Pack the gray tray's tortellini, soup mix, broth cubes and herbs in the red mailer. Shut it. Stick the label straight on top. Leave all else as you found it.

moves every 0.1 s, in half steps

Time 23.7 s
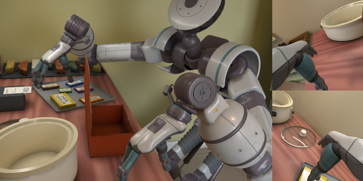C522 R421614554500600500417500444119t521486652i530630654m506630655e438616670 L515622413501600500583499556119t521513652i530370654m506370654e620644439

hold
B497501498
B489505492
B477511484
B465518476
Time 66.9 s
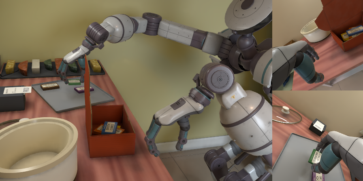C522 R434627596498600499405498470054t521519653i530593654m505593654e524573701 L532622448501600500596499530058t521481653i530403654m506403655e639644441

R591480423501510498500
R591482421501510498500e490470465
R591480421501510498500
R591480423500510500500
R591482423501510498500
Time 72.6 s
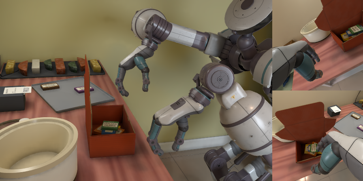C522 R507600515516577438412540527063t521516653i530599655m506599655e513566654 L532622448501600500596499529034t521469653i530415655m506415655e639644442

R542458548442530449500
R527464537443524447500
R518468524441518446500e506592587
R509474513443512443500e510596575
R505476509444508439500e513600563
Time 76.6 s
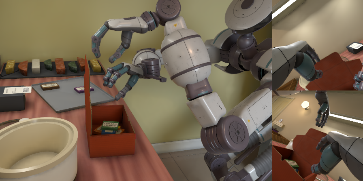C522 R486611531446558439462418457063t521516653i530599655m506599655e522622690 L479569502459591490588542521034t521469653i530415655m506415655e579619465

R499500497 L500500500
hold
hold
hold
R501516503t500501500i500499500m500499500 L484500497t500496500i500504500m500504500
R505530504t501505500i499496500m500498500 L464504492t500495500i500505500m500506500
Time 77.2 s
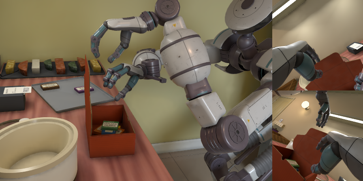C522 R486613531446558439462418457062t521516653i530599655m506599655e522623690 L477569502459591490588542521030t521467653i530417655m506417655e579619465

R503538503t500501500i500498500 L440518486500502500500i500506500
R501530503t500503500i500498500m500498500 L431532483t500496500i500506500m500506500
R500524500t499500500i500500499m500500499 L447542487t500496500i500506500m500506500
R500516500t500499500e504506502 L475540493i500506500m500506500
R498514499i500501500m500501500e502502501 L493534497t500496500i500500499m500499500
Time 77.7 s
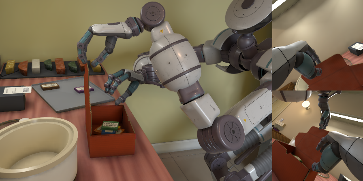C522 R487618532446557439462418457053t521523653i530596654m506597654e524628691 L466573499458590490588543520017t521461653i530424655m506424654e577620468

Rt500494500 Lt500496500i500499500m500499500
R495510496t501493500 L493518497503500499500t500496500
Rt500490501 Lt500496500m500499500
Rt500489501 Lt500496500
Rt500487501 L498498499t500496500
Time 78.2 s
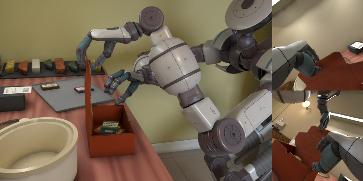C522 R486618532446558439462418457053t521525652i530598655m506598655e524627691 L466577499459591491588542520013t521456653i530423655m506423654e578623468

Rt500487501 Lt500496500
Rt500486501 Lt500496500
Rt500485501 Lt500496500
Rt500484501 Lt500496500
Rt500483501 Lt500498499i500503499m500502500
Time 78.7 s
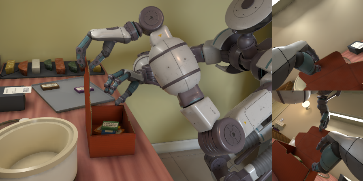C522 R486618532446558439462418457054t521523653i530598655m506598655e524627691 L466577499459591491588542520007t522450653i530423655m506423654e578623468

Rt500483501 Lt501492497i500508498m500504499
Rt500482501 Lt501486494i500512496m500507498
Rt500481500 Lt502482493i500513496m500507497
Rt501480500 Lm500505498
hold
Rt501479500 L496502498
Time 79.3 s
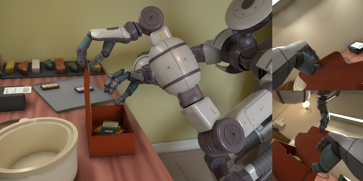C522 R486617532446557439462418457055t521522653i530598655m506598655e524627691 L466577499459591491588542520000t522447652i530428654m506427654e578623468

hold
Rt501478499
hold
Rt501477499
L496504498497500505500
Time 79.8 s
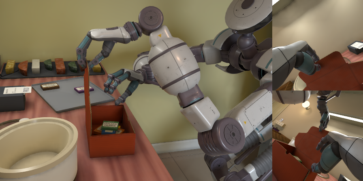C522 R486617532445557439462418457056t522521653i530598655m506598655e524627691 L465577499459591491588542520000t522446652i530428654m506427654e578623468

Rt500477500 L492510498494500517500
L496516498495500526500e534546483
Rt500476499 L507522499494500532500
Rt501476499 L521530503491500533500
L529540504491500533500i499513495m500507497
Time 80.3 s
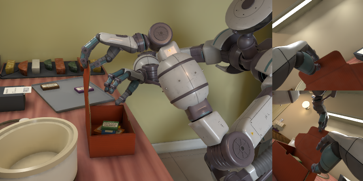C522 R487617532445557439463418457058t521519653i530598655m506598655e524627691 L468578499438577485575564517000t522445651i530426654m506425654e586633464

Rt501477499 L532550506491500533500
Rt501478499 L532560506493500534500
L527570504492500536500
Rt501480499 L521572503492500536500
L516566503491500538500t502486494i500512497m501505499
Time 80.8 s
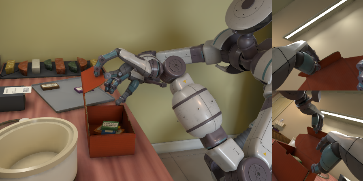C522 R487617532446557439462418457058t522519653i530598655m506598655e524627691 L476588501416551481550586511000t522445652i529427653m505427653e604656464

Rt501481498 L511562501491500538500e572600540
Rt501482498 L499562497491500538500e564600558
Rt501483499 L488560497491500538500t501483493m500504499e547604583
Rt501484499 L478560494493498534500e531602605
Rt501486499 L469562490494498528500e515592617
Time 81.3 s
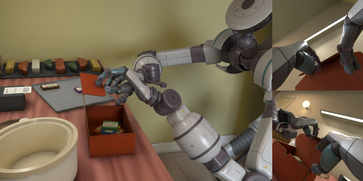C522 R487617532446558439462418456058t522519651i530598655m506598655e524627691 L476597501405523479522597505000t522447652i530428654m506426654e618681480

Rt501486499 L469552490496498518500
Rt501488500 L479538493498500508500
Rt501488500 L489524495
hold
Rt501488500
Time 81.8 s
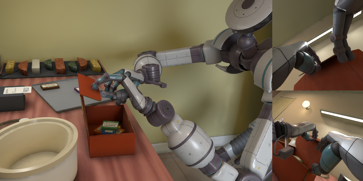C522 R487617532446558439462418457057t522520650i530598655m506598655e524627691 L473601501403511478511599502002t522448653i530427654m506424654e618691495

hold
Rt501489501
hold
Rt501490501
L497512497502500490500t501488496i500507498m500504499
Rt501490501 L511498501504500486500t500498500i500501500m500501500
Rt501491501 L522482504507500481500t500500499i500499500m500499500
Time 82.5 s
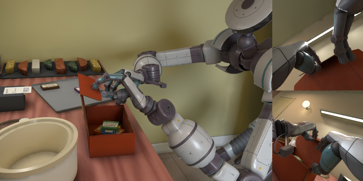C522 R487618532446558439462418456056t522521650i530598655m506598655e524627691 L474601501403513478513599503003t522449653i530426654m506425654e618689492

L527464504508500473500t500500499
Rt501492501 L524456505507500470500t500500499i500499500m500498500
L521454503506500472500t500501500i500499500m500498500e481408403
Rt501493501 L520468505504502478500t500505500i500496500m500496500e487428428
L527480504503504484500t500512501i500492500m500492501e504450449
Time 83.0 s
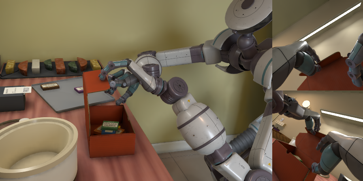C522 R487618532446558439462419456055t523522650i530598655m506598655e524627691 L480592502408534479533594508008t522450652i530423655m506422654e616671469

L539494496501508487500t499516501i500488500m500489501
Rt500492502 L558494478500512485500t499517501i500488500m500488501
Rt499492502 L561496453502514481500t499515500i500490500m500488500
Rt499491502 L540500422503516479500t500513500i500491500m500489500
R495506496 L514506398503516479500t500512500i500491500m500489500
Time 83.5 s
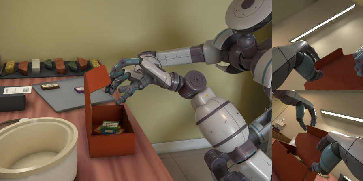C522 R487618532446558439462419456055t522522651i530598655m506598655e524627691 L493591495412547488546588505048t521473653i530406655m506404655e631657451

R495492497t500490502 L500508385502514481500i500494500m500494500e592388415
R491472500 L499506383502514481500i500498500e588382424
R485444509500506500500t499492501 L501504384502514481500i500501500
R471428524502514496500t499500500e486446502 L497504386502514481500i500502500m500501500
R451436544505522494500t500505500e490440508 L482506391501514483500m500502500
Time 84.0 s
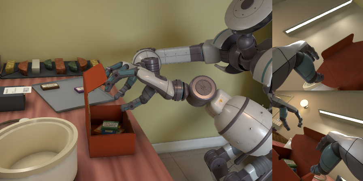C522 R484610533445558440460419457065t522513653i530597655m506598655e522620691 L493593469420560497560580500061t521481653i530402655m506398655e651628434

R433456559508530493500e493446515 L457510401502512486500m500503500
R422470563509532491500t500504500e495456511 L426514426502508490500
R414472553509530491500e493460501 L404516456503504495500m500503500
R405472534505526494500e489466486 L395516476
R401476510504518495500e485474471 L405512487
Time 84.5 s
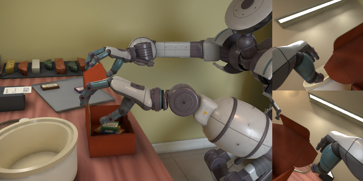C522 R463599548436566460444425465059t522518653i530597655m506598655e520609692 L475597450426567505567574496058t521481653i530403655m506402655e639620433

R403484486503510497500e483484461 L430510494
R415488474e483486459 L457506498
R439494474 L480504500
R464496483
R484498492
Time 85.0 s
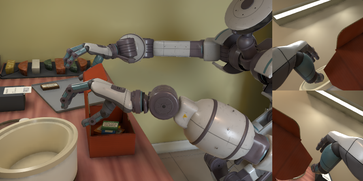C522 R445596544436568464441426466059t522518653i530597655m506598655e517606684 L465598449426567504567574496058t521481653i530403655m506403655e629622436

hold
L500500500
hold
hold
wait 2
L502500501
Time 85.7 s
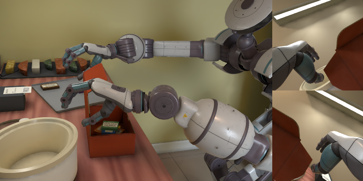C522 R444596544436567464442426466059t522518653i530597655m506598655e516606684 L465598449426567504567574496058t521481653i530403655m506403655e629622436

hold
hold
hold
R503500493500502500500 L496500509
R508500486 L494500517500502500500
R514502484500502500500 L500502520
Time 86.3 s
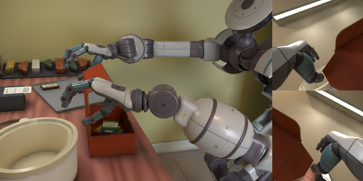C522 R445596542435567464441426467059t522518653i530597655m506598655e516606682 L465598451426567504567574496058t521481653i530403655m506403655e628622436

R518504490 L510504516
R524504496 L520504514
R530506501e502502505 L527506513
R533508500e502502505 L530508516
R535508496498498499500t503500500e502506501 L529510518501502498500t502500500
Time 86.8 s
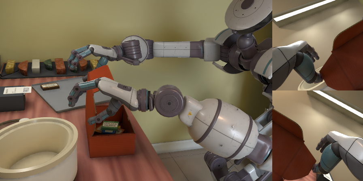C522 R451597542435567465441426467058t519519653i530597655m506598655e516607682 L470599455426567504567575496058t519481653i530403655m506403655e633623435

R534508489495492491500e502502505 L522508523508508493500t503500500
R528508482492486483500t506500501 L517506525515514487500t505501500
R525504474492480479500t508500501 L509504533518520484500t507501500
R522502466491478476500t509501501 L505502537519522482500t508500501
R516502465489478475500t509501501 L499500535519522482500t508500501
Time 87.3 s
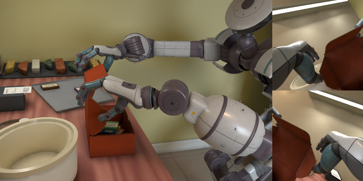C522 R459598537449573454437432463059t520518653i530597655m506598655e517606684 L475599462434573520573568494058t520482653i530403655m506403655e634619434

R512502470489478475500t507501500 L497502530519522482500
R511502476489480475500 L496502527519522482500
R512502479489478475500 L500502524519522482500t502499500
R513504477489478475500t502502500e499486502 L501502527519522482500
R514506469489476475500t501503500e497482497 L498506534520524481500t501497499
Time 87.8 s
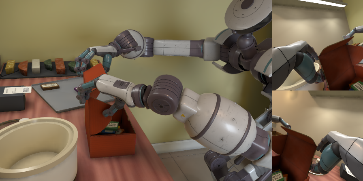C522 R462598532472576442431442457059t524517653i528595654m506598655e517604685 L476600467450576541581558491060t523484654i528404654m506403655e626620436

R516510461491476476500 L492506542519524482500
R510508465492478479500t500502500i502502500 L490506531516520485500t501495499i501499500
R513506477496486489500t500501500 L502504521509512495500t501496500
R520508489497494503500t499500500 L514502513502506505500t501496500
R535512501497498516500 L531506510496500518500
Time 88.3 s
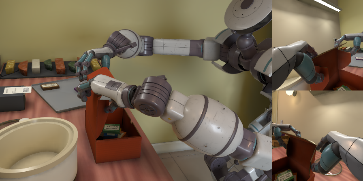C522 R466599526492574433431448450057t523520653i530598654m506598655e516603683 L477601476465575557584552484058t522481653i530402655m506403655e620622439

R546518506495498526500 L542514510495500526500i500501500e563532487
R551524508494500532500t500499500 L550522512494500532500
R556532508492500536500i501499501 L553528513495500535500
R557538506494500537500t501498500 L551536513494500537500
R552544506494498537500e530590516 L548542511491500538500t502500501
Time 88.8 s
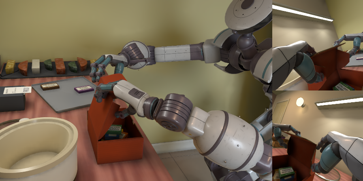C522 R477604528472565429448428454060t522520653i530602655m506598655e521620689 L488606478445565552567572480056t522479653i530402655m506403655e638633438

R546548506494498537500t500498500i501494500e534592513 L543546511492500536500
R540550505494498532500t499500500i500494500e535590510 L536550512492502532500t500502501i500504500
R524542500497498521500i500490499e524560505 L520544509495502520500i500509500
R510528493i500485499 Lt498497500i501507501m500502500
Ri501481499 Lt498492499i502514501m500503499
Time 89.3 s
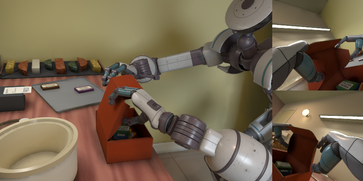C522 R484610530459553425466415459064t521519653i529608655m506598655e528638691 L495610480431553549549584478064t523479654i528386653m506403655e647648442

Ri501480499 L495526502t499486498i502519501m500505499
R501514494i502479499 Lt500484497i501523501m500505499
Ri502477499 Lt500488497i501522501
Ri502475498 Lt500494499i501519502m500501500
Ri502474498 Lt499502500i501516502m500498500
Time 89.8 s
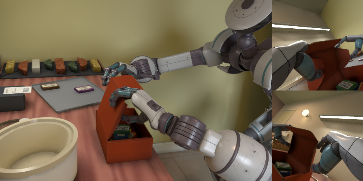C522 R484610530459553425465415459063t521519653i529607655m506598655e528638691 L495610480431553550549584478049t523467652i528385653m506409654e647648442

R501512494506498496500i502472497 Lt499506501i501514502m500497500
R497492497508496486500i502471497 L495522502t499507501i501514502
R493472497512492475500i502471496 L494518504t499507501i501513502m500498501
R481460493513490466500 L492508503498500495500t499506501m500498501
R475464488515492463500i500489497 L493498501499498488500e505460480
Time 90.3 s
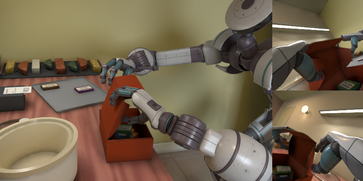C522 R483605529471561427455424454050t521519653i531581652m506598655e523624691 L496610480432553550550584478059t522474653i530385654m506405655e647647442

R482472481511492466500i499500500 L494484499501496478500t499499500
R493482477509494471500i499516503 L495474497504494471500t500494499i500511501m500501499
R500494480506496483500i499519503e487452485 L494468489506494468500t501491498i500509500m500502499
R505496485t502499500i499516502 L499468478507492466500t501492499
R508500484 L506476468507492470500t501496500
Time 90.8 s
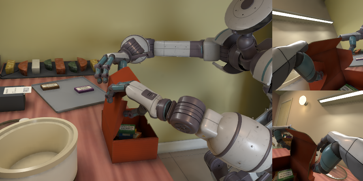C522 R482601525487571430443437447056t520520653i530595654m506598655e518607688 L495605478445566551569571484051t522473652i530398655m506406654e647629434

R511502476i500502500 L512486464505492476500t500499500i500503500m500501500e512448483
R509502471t502499500 L512498464502496486500m500502500e513470491
R506502472 L509500467t499500500i500501500
R504502482 Lt499500500
Rt502500500 L501502494
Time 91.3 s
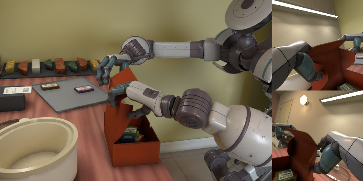C522 R484601519487571430443437447059t521518653i530597654m506598655e517608683 L498603471451571551577563488050t522474653i530399654m506408654e649622432

L500500500t500501500
Lm500499500
Rt502500500
hold
R505500498501502494500 L499502502
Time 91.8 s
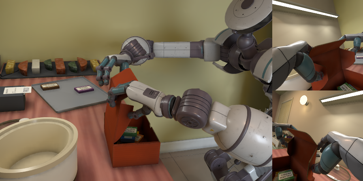C522 R484601519487571430443437447059t521518653i530597654m506598655e517608683 L498603471451571551577563487051t522475653i530399654m506407654e649622432

R515500496503506488500t503501501 L497502505
R520500485506508483500 L497502507
R517500473504510482500 L499502506t500506500i500504500m500496500
R513502462502508486500 L498502504t500508500
R509502467502504492500 L499502502t500509500i500503500
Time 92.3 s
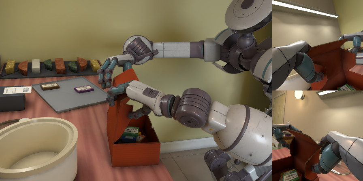C522 R488602515492574433433446449060t521517654i530597654m506598655e515608676 L497603472451571551577563487055t521479653i530402654m506404654e649622432

R504500482t503503500 Lt500507501m500498501
hold
hold
R500500500500500500500t502503499 L500500500t501500500
Lt501499500
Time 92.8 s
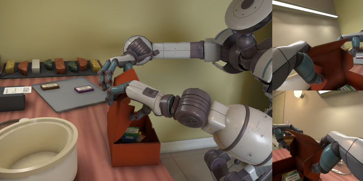C522 R488602513493574434432447449059t521518654i530597654m506598655e514608674 L497603472451571551577563487062t520485654i530403654m506402655e649622432

Lt501498500
R499498502
R498496510 L501500503t501498500
R495494511498502499500 Lt502497500
R500496491
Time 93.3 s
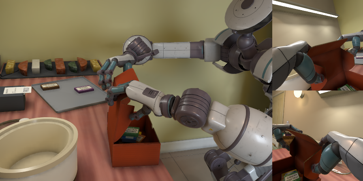C522 R488602514493574434432447449059t522518653i530597654m506598655e515608675 L497603472451571551577563487061t521484653i530403654m506402655e649622432

R505498469 Lt502497500
R507500457 L500500500t501497500
R502500457t502503500
R498500462e493496462
R495498469
